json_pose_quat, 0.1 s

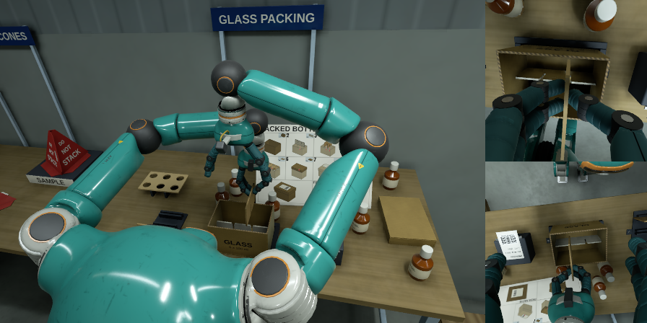R 294 -78 1223, 0 0 -100, 0 100 0, 126, tips 0 -75 146, 12 74 147, -12 74 147. L 435 -67 1053, -1 7 -100, 7 -100 -7, 0, tips 0 9 145, 12 -8 146, -12 -8 146. Base. Camera -282 -295 1681, 78 27 -57, 29 -96 -6
{"right": {"position": [0.294, -0.078, 1.223], "rotation": [0.001, 0.001, 1.000, 0.000], "gripper": 0.126, "thumb": [0.000, -0.075, 0.146], "index": [0.012, 0.074, 0.147], "middle": [-0.012, 0.074, 0.147]}, "left": {"position": [0.435, -0.067, 1.053], "rotation": [0.037, -0.999, -0.033, 0.002], "gripper": 0.000, "thumb": [0.000, 0.009, 0.145], "index": [0.012, -0.008, 0.146], "middle": [-0.012, -0.008, 0.146]}, "base": [0.000, 0.000, 0.000]}

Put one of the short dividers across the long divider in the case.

{"right": {"position": [0.295, -0.078, 1.223]}, "left": {"position": [0.433, -0.067, 1.047], "rotation": [0.031, -0.999, -0.033, 0.004], "thumb": [0.000, 0.000, 0.140], "index": [0.012, -0.001, 0.143], "middle": [-0.012, -0.001, 0.143]}}
